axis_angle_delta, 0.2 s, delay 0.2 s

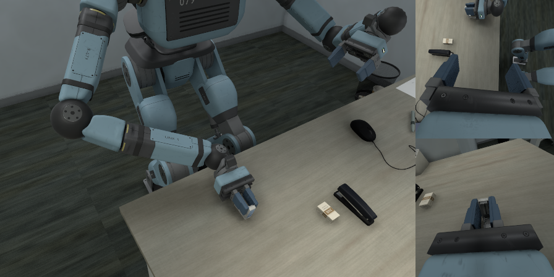R 685 -203 48, 98 -6 -18, -6 -100 -1, 18. L 577 199 294, 1 -79 -61, -99 6 -9, 94. Camera 1046 -586 751, -61 42 -67, 54 84 3

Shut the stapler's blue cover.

right position: -0.1 0.1 0.0; rotation: -0.86 0.52 -0.01 0.5; gripper: 3.1
left position: 0.0 0.0 0.0
